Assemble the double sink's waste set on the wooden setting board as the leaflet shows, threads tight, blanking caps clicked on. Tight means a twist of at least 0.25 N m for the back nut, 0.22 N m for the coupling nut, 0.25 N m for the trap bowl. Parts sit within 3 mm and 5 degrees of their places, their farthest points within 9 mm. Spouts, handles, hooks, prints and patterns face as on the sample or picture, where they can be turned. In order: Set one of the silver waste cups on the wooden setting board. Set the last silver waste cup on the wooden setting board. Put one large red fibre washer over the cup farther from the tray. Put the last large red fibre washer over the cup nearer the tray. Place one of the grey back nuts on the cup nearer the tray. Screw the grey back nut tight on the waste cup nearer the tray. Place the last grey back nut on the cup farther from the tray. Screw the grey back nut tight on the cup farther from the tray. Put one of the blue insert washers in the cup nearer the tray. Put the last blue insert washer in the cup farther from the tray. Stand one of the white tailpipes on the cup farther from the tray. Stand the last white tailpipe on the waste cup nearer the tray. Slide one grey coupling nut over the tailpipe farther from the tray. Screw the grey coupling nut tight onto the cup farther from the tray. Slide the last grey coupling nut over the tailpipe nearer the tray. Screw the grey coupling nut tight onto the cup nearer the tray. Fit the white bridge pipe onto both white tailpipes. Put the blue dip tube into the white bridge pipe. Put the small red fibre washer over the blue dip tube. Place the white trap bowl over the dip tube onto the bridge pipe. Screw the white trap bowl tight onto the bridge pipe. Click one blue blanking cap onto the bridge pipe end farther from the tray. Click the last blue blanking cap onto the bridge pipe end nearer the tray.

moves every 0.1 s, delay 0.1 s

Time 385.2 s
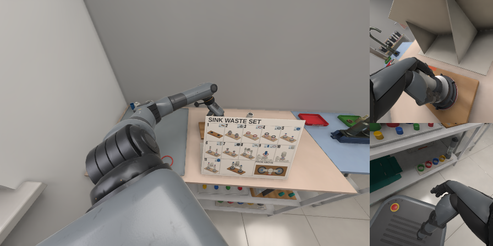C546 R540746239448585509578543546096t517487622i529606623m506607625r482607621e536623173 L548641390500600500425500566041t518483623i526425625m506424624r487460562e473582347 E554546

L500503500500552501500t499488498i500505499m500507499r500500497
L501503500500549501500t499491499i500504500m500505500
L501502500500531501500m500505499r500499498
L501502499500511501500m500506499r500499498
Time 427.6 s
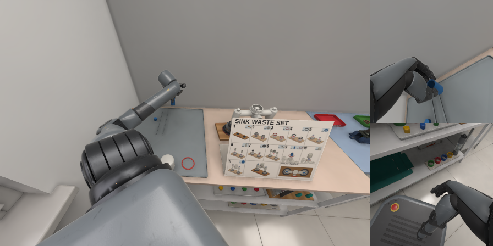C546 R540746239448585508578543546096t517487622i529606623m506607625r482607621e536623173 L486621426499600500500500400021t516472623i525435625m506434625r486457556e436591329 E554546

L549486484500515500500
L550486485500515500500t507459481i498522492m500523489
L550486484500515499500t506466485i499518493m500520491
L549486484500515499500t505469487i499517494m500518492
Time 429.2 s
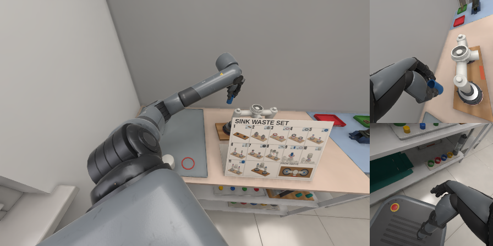C546 R540746239448585508578543546096t517487622i529606623m506607625r482607621e536623173 L572598399500600500421500439021t517472623i525435625m506434625r486457556e480581348 E554546

L549487484500514499500t505466486i499518493m500519491
L549486485500515500500t506462483i498520492m500521490
L545489485500514500500t506458480i498522492m500523489
L540493487501512499500t507456478i498523491m500524488
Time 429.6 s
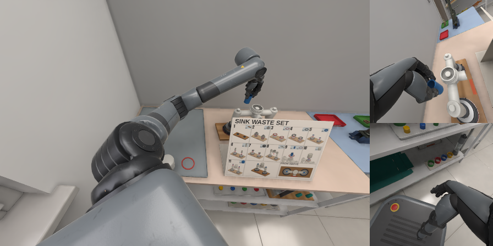C546 R540746239448585508578543546096t517487622i529606623m506607625r482607621e536623173 L594592393500600500410499457021t517472623i525435625m506434625r486457556e498575347 E554546

L528501491501508499500
L514509495500504499500t507457478
L504512499t506459480i498522491m500522489
L500509500500501500500t505465485i499518493m500519491
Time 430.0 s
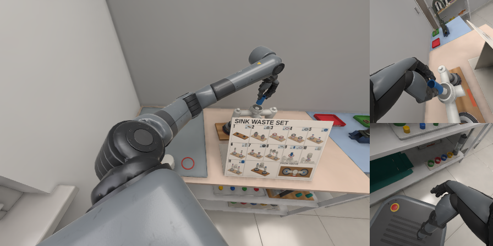C546 R539746239448585508578543546096t517487622i529606623m506607625r482607621e536623173 L604594389500600500406500467021t517472623i525435625m506434625r486457556e505574345 E554546

Lt504468487i499516494m500518492
L500501500
L500501500
hold
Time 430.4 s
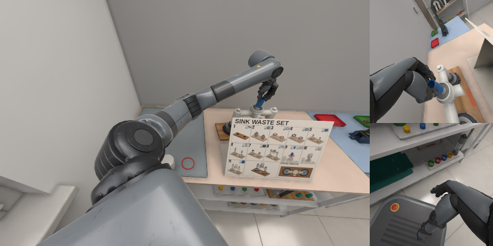C546 R540746239448585508578543546096t517487622i529606623m506607625r482607621e536623173 L604595389500600500405500468021t517472623i525435624m506434625r486457556e505574345 E554546

L500500500
hold
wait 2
L500501499
L499503499499500499500
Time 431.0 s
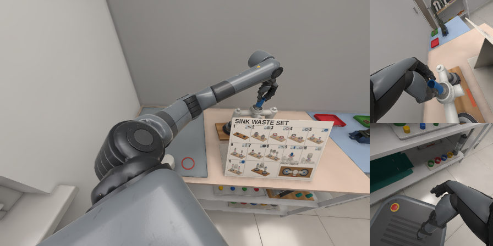C546 R540746239448585508578543546096t517487622i529606623m506607625r482607621e536623173 L604596389500600500405500468021t517472623i525435624m506434625r486457556e505574345 E554546

L498504499
L498505499
L499505499
L500505499
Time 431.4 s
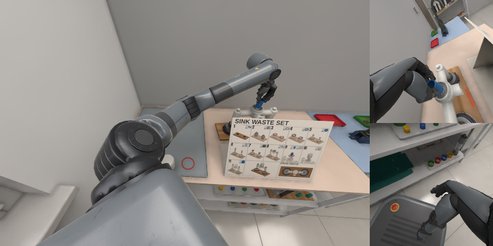C546 R540746239448585508578543546096t517487622i529606623m506607625r482607621e536623173 L604598389501600499405501467021t517472623i525435624m506434625r486457556e503576345 E554546

L500505500
L500506500
L500505500
L500505500
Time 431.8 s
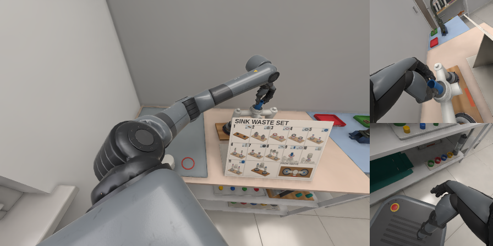C546 R540746239448585508578543546096t517487622i529606623m506607625r482607621e536623173 L604600389501600499405501468021t517472623i525435624m506434625r486457556e503577344 E554546

L500506500
L500508500t505466486i499518494m500519491
L500509500t505462483i498520493m500521490r500500501
L500510501499500500500t506459480i498522492m500523489
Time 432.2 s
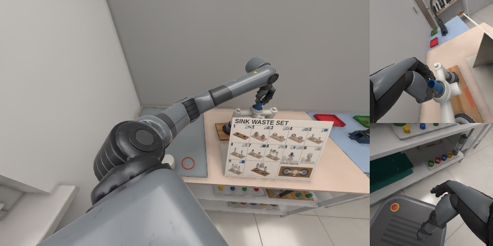C546 R540746239448585509578543546096t517487622i529606623m506607625r482607621e536623173 L604601389501600500405501468021t517472623i525435624m506434625r486457556e503577345 E554546

L500511501t506457478i498523491m500524488
L500512501
L500513501
L500513501
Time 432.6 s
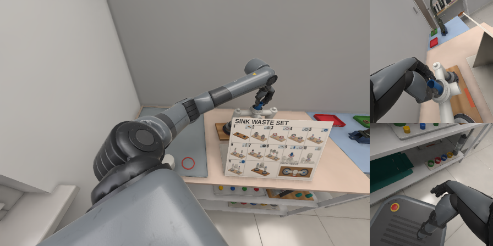C546 R540746240448585509578543546096t517487622i529606623m506607625r482607621e536623173 L604603389502600499405502468020t516472623i525436624m506434625r486457557e503578344 E554546

L500513501
L500515501
L500516501
hold
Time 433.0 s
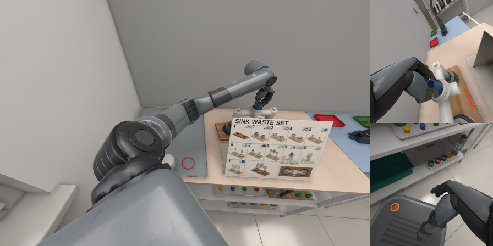C546 R540746240448585509578543546096t517487622i529606623m506607625r482607621e537623174 L604603389503600500405503468020t516472623i525436624m506434625r486457557e503579345 E554546

hold
L500508501499500501500t503476492i499512496m500512495
L499501500500500500500t500499500i500500501m500501500
L500500499t500501500i500499500m500499500
L500500499t500501500i500499500m500499500
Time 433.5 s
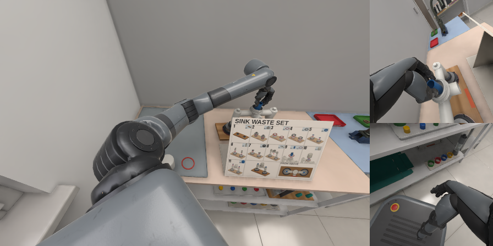C546 R540746239448585508578543546096t517487622i529606623m506607625r482607621e536623173 L604603388503600500405503468024t516474623i525434625m506433625r486457557e502579344 E554546

L499497500499500501500t500501499i500499499m500498499
L500491501499500502500t500502500i500498500m500498500
L500476502t500508500i501492500m500492500r500502504
L500462501t500513500i501485500m500488500r500503506
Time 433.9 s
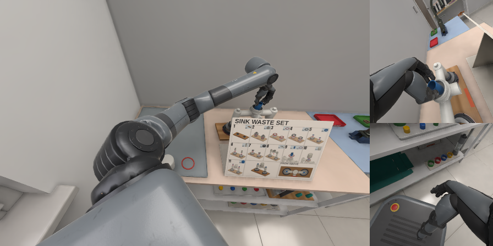C546 R539746239448585508578543546096t517487622i529606623m506607625r482607621e536623173 L604598389501600499405501467030t516477623i526431625m506429625r486457557e503576344 E554546

L499456499t500516500i502483500m500484500r500502507
L499458499t500517501i502483500m500483500r500501505
L500465499t501513501i501488500r500500504e505480504
L500473500t501508500
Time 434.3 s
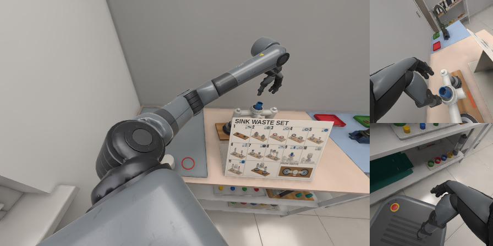C546 R540746239448585508578543546096t517487622i529606623m506607625r482607621e536623173 L604580389501600499405501468070t516496624i528410625m506410625r487460565e506567346 E554546

L500481501
L500487500r500500501
hold
L500498500
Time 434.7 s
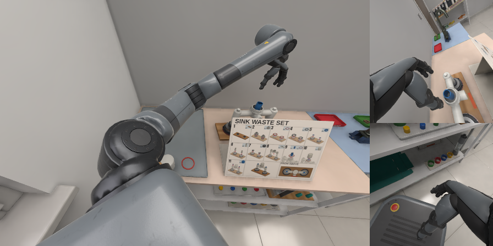C546 R540746239448585508578543546096t517487622i529606623m506607625r482607621e536623173 L604574389501600499405501467075t517499624i528408625m506408625r487460567e508564347 E554546

hold
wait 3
L500501500
hold
hold
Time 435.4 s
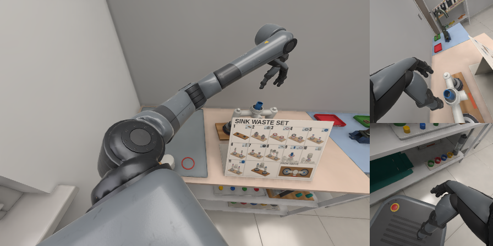C546 R540746239448585508578543546096t517487622i529606623m506607625r482607621e536623173 L604575389501600499405501467075t517499624i528408625m506408625r487460567e507564347 E554546

hold
B500500497
B500500489
B500500476
L502500498 B500500462
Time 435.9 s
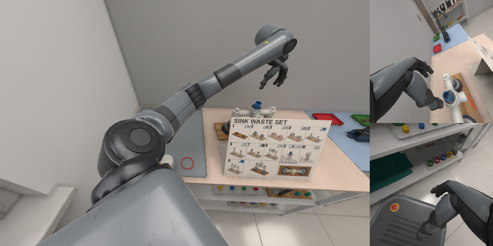C546 R540746239448585508578543546096t517487622i529606623m506607625r482607621e536623173 L604575389501600499405501467075t517499624i528408625m506408625r487460567e508564346 E554546

B500500450
B500500441
R500500499 L501500499 B500500434
L501500499 B500500429
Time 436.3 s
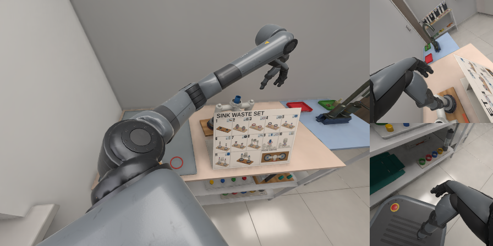C546 R540746239448585508578543546096t517487622i529606623m506607625r482607621e536623173 L604575389501600499405501468075t517499624i528408625m506408625r487460567e508564346 E554546

B500500425
B500500422
B500500422
B500500424
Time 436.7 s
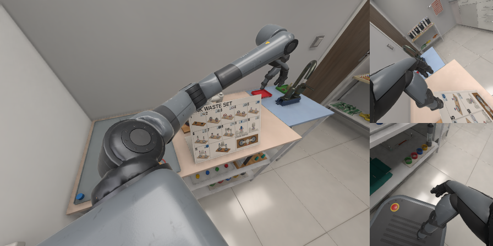C546 R540746239448585508578543546096t517487622i529606623m506607625r482607621e536623173 L604575388501600499405501468075t517499624i528408625m506408625r487460567e508564346 E554546

B500500430
L499499500 B500500436
B500500444
B500500454
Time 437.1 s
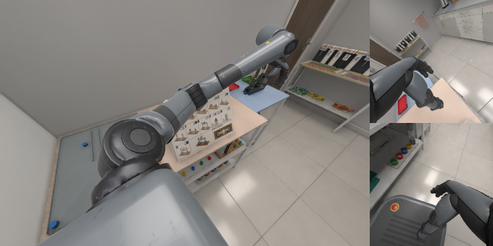C546 R539746239448585508578543546096t517487622i529606623m506607625r482607621e536623173 L604575388501600499405501468075t517499624i528408625m506408625r487460567e508564346 E554546

L499500501 B500500465
L498500501 B500500477
B500500490
L497500502 B505500499
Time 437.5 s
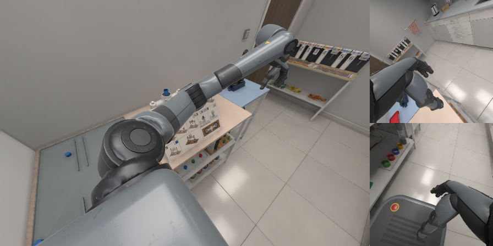C546 R539746239448585509578543546096t517487622i529606623m506607625r482607621e536623173 L604575389501600499405501467075t517499624i528408625m506408625r487460567e508564347 E554546

B514500502
B526500501
B538500500
B548500500
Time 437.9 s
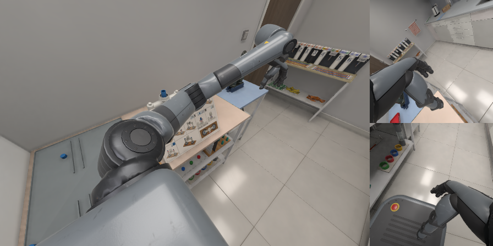C546 R540746239448585509578543546096t517487622i529606623m506607625r482607621e537623173 L604574389502600499405501467075t517499624i528408625m506408625r487460567e508564347 E554546

B556500499
B561500499
B565500499
B566500500
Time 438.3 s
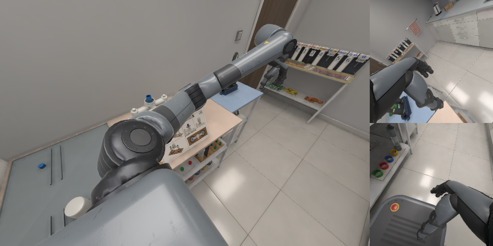C546 R540746239448585509578543546096t517487622i529606623m506607625r482607621e536623173 L604574389501600499405501467075t517499624i528408625m506408625r487460567e508564347 E554546

B565500500
B560500500
B555500499
B547500499
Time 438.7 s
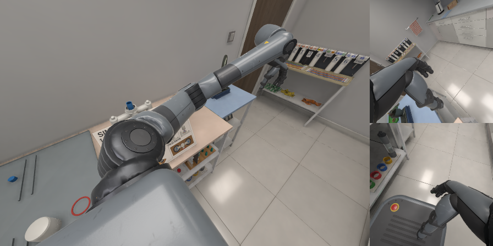C546 R539746239448585508578543546096t517487622i529606623m506607625r482607621e535623172 L604575389501600499405501467075t517499624i528408625m506408625r487460567e507564346 E554546

B537500500
B527500500
B515500500
B505500502
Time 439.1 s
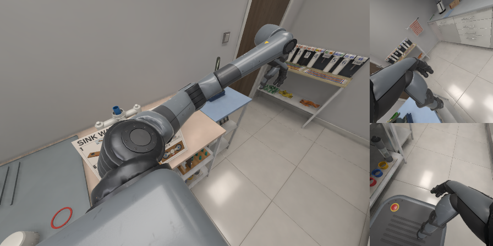C546 R539746239448585508578543546096t517487622i529606623m506607625r482607621e535623172 L603575389501600499405500467075t517499624i528408625m506408625r487460567e507564346 E554546

B500500507
B499500515
B499500525
R500500502 L500501502 B500500534
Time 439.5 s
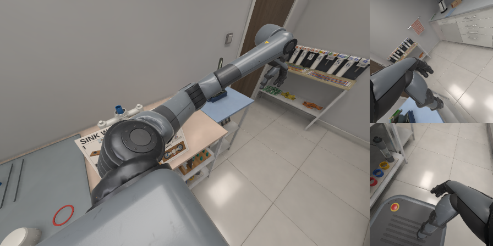C546 R540746239448585509578543546096t517487622i529606623m506607625r482607621e536623173 L604574389501600499405501468075t517499624i528408625m506408625r487460567e508564347 E554546

L499501502 B500500541
B500500548
L498499500 B500500554
B500500560
